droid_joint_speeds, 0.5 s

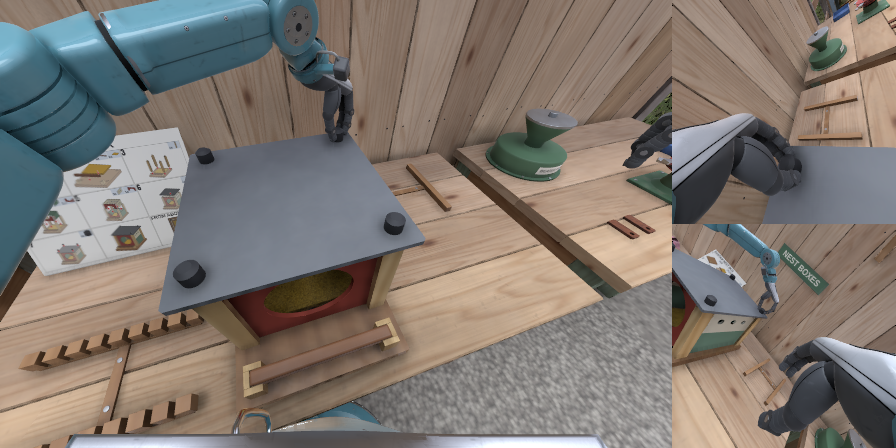R joints 69 113 -40 118 133 -58 -26, 357 -396 369, 21 15 -97, 79 55 26, 65, tips 15 7 124, 23 87 125, 6 87 125. L joints 111 12 -92 66 87 -63 28, 616 -2 300, -1 -2 -100, -87 49 0, 20, tips 16 -30 124, 24 -64 125, 6 -65 126. Torso joints 328. Base. Head 0 48. Camera 140 0 532, 67 0 -74, 0 -100 0

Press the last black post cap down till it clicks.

[0.00, 0.00, 0.00, 0.00, 0.00, 0.00, 0.00, 0.33, 0.000, 0.000, 0.000, 0.000, 0.000, 0.000, 0.000, 0.000, 0.000, -0.01, 0.00, 0.00, 0.00, -0.01, 0.01, 0.00, 0.69, -0.002, 0.048, 0.012, 0.002, -0.027, 0.005, 0.001, -0.029, 0.008, 0.000, 0.000, 0.000, 0.000, 0.00, 0.00]
